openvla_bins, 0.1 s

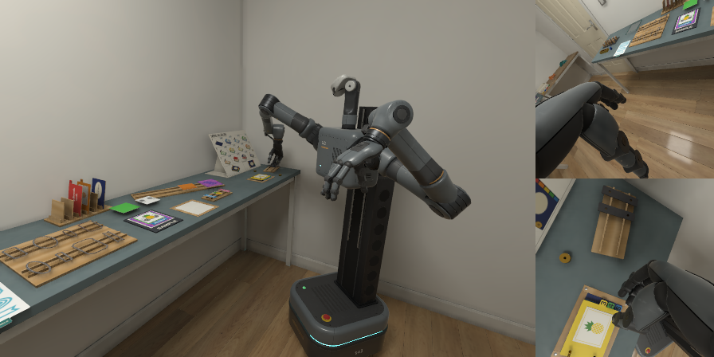R 21 -101 1746, -46 85 -25, 49 48 73, 24, tips 17 25 124, 26 70 126, 6 63 123, -13 40 66. L 207 31 702, -3 96 27, 94 -6 34, 96, tips 17 13 122, 29 -106 123, 6 -107 125, -18 -107 121. Base. Camera 1257, 3 -96 -27

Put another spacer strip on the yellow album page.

128 128 128 128 128 128 157 128 118 126 128 137 126 128 124 114 128 128 128 128 128 128 128 128 128 255 128 128 128 128 128 128 128 128 128 128 128 128 128 128 128
